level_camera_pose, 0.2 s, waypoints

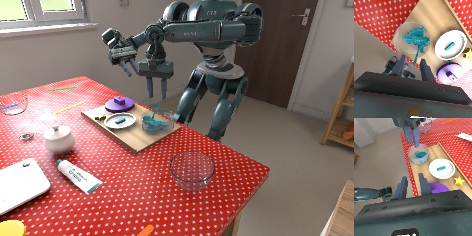R -183 286 887, 54 57 -62, -76 1 -65, 30. L -71 319 726, 0 100 -1, -96 0 26, 38. Base. Camera 1196, 0 50 87, 100 0 0
R454571472554557438424501435030 L482580431500600499404500526038 B500500500

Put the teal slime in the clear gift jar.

L482582433500600499404500529035
